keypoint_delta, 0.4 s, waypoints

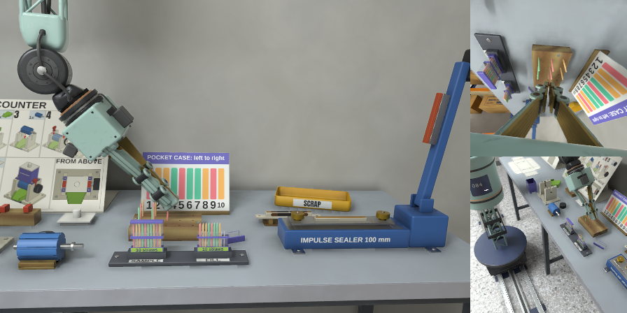R -139 251 815, 63 76 17, -9 -15 99, 4. Camera 332, 1 19 98, 100 -3 0

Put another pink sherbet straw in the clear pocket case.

R498498516503498469502505479
